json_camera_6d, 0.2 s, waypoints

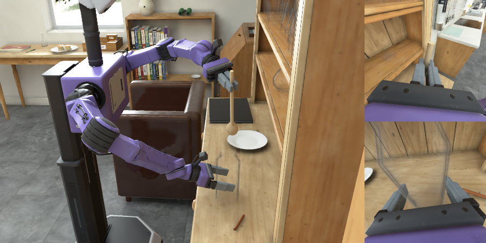R 172 219 1297, 95 23 23, 12 44 -89, 89. L 168 -117 1145, 45 66 -61, -89 35 -28, 11. Camera 863, -3 -90 -44
{"right": {"position": [0.172, 0.219, 1.297], "rotation": [0.303, -0.870, -0.389, 0.115, 0.438, -0.891], "gripper": 0.089}, "left": {"position": [0.168, -0.117, 1.145], "rotation": [-0.030, -0.668, -0.743, -0.893, 0.352, -0.280], "gripper": 0.011}}

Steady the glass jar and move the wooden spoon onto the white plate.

{"right": {"position": [0.172, 0.219, 1.297], "rotation": [0.304, -0.870, -0.388, 0.114, 0.437, -0.892], "gripper": 0.074}, "left": {"position": [0.183, -0.093, 1.207], "rotation": [-0.087, -0.520, -0.850, -0.896, 0.414, -0.161], "gripper": 0.000}}
